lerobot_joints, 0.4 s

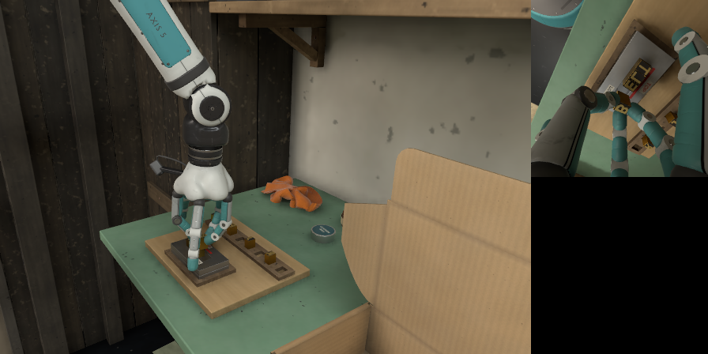R joints -7 47 102 3 35 4, 571 66 86, -6 2 -100, 100 1 -6, 12, tips 0 -13 146, 89 -29 145, 10 13 148, -7 10 146, -90 -29 145. Torso joints 781. Camera 493 -635 478, 25 90 -36, 96 -27 2
{"j1.pos": -6.5, "j2.pos": 46.8, "j3.pos": 101.6, "j4.pos": 2.6, "j5.pos": 35.1, "j6.pos": 3.6, "grip.pos": 7, "thumb_x.pos": 0.0, "thumb_y.pos": -12.9, "thumb_z.pos": 145.7, "index_x.pos": 89.3, "index_y.pos": -28.9, "index_z.pos": 144.7, "middle_x.pos": 10.2, "middle_y.pos": 13.1, "middle_z.pos": 147.6, "ring_x.pos": -6.6, "ring_y.pos": 9.7, "ring_z.pos": 145.5, "little_x.pos": -89.7, "little_y.pos": -29.2, "little_z.pos": 145.0, "t1.pos": 781.4}

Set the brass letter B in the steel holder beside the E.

{"j1.pos": -6.6, "j2.pos": 47.3, "j3.pos": 102.0, "j4.pos": 3.9, "j5.pos": 33.7, "j6.pos": 5.3, "grip.pos": 0, "thumb_x.pos": 0.0, "thumb_y.pos": 4.6, "thumb_z.pos": 134.1, "index_x.pos": 89.4, "index_y.pos": -28.8, "index_z.pos": 144.6, "middle_x.pos": -2.8, "middle_y.pos": -5.9, "middle_z.pos": 132.6, "ring_x.pos": 2.6, "ring_y.pos": 2.2, "ring_z.pos": 139.1, "little_x.pos": -89.4, "little_y.pos": -29.2, "little_z.pos": 145.2, "t1.pos": 781.4}
